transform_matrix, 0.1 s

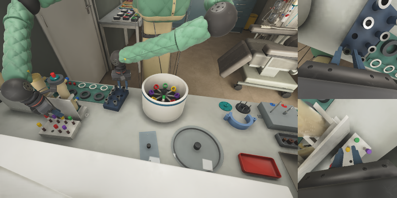R 673 -607 880, -20 22 -95, 72 69 0, 26. L 441 -300 831, 0 0 -100, -3 -100 0, 32. Base. Camera 1141 -199 1429, -69 7 -72, 9 100 1
right matrix: -0.658 0.725 -0.204 0.673 0.691 0.689 0.219 -0.607 0.299 0.004 -0.954 0.880; gripper: 0.026
left matrix: 1.000 -0.031 -0.003 0.441 -0.031 -1.000 0.002 -0.300 -0.003 -0.002 -1.000 0.831; gripper: 0.032
base: 0.000 0.000 0.000

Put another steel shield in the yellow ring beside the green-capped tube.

right matrix: -0.658 0.725 -0.204 0.673 0.690 0.689 0.220 -0.607 0.300 0.004 -0.954 0.880
left matrix: 1.000 -0.031 -0.003 0.441 -0.031 -1.000 0.001 -0.300 -0.003 -0.001 -1.000 0.831; gripper: 0.000
